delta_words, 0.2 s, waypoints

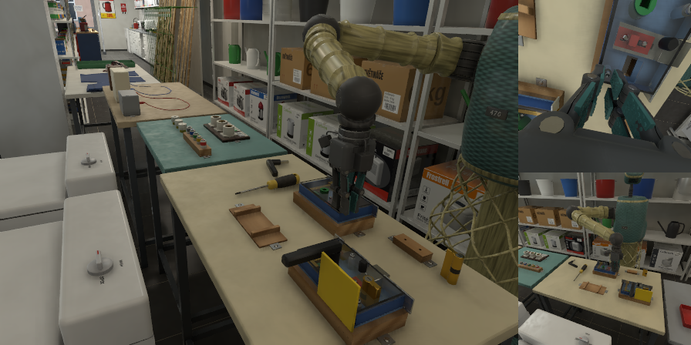R 200 371 696, 0 100 -1, 91 0 41, 13. Camera 452, 1 40 92, 100 -2 0

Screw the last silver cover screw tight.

R right 3 away 2 tipnear 1 ccw 15
